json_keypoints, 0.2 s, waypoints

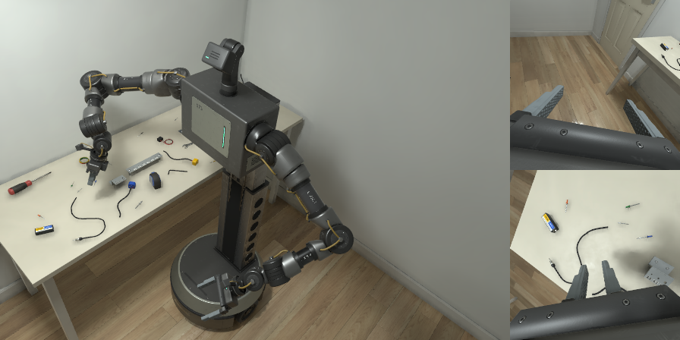R 466 -370 151, 34 -10 -94, -68 -71 -17, 26. L 467 371 120, 68 -47 -55, -55 -83 3, 110. Base. Camera 949 877 1404, -58 -45 -67, -69 71 12
{"right": {"points": [425.4, -358.3, 263.5, 481.5, -353.5, 155.1, 450.1, -386.1, 147.1]}, "left": {"points": [384.7, 427.6, 186.9, 431.1, 316.5, 122.6, 502.7, 424.9, 118.2]}, "base": [0.0, 0.0, 0.000]}

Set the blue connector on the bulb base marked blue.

{"right": {"points": [428.1, -355.8, 260.9, 484.1, -351.0, 152.4, 452.7, -383.6, 144.5]}, "left": {"points": [384.9, 427.6, 186.8, 431.2, 316.4, 122.6, 502.8, 424.9, 118.2]}, "base": [0.1, 0.0, 0.000]}
